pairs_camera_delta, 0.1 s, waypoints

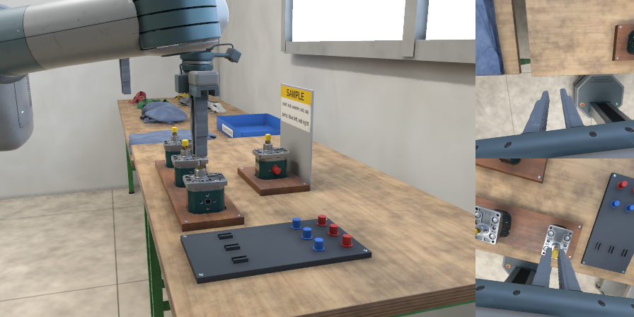R -81 -19 967, 1 97 25, 37 23 -90, 14. L -382 -233 1563, 1 97 25, 38 23 -90, 25. Base. Camera 368, -1 -97 -25

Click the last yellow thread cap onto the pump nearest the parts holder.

R: position x=+1 y=+5 z=-2 rotation rx=+0.1 ry=-0.4 rz=+0.0 grip=-14 | L: position x=+0 y=-1 z=-1 | base forward=+0 left=+0 turn_left=+0.0
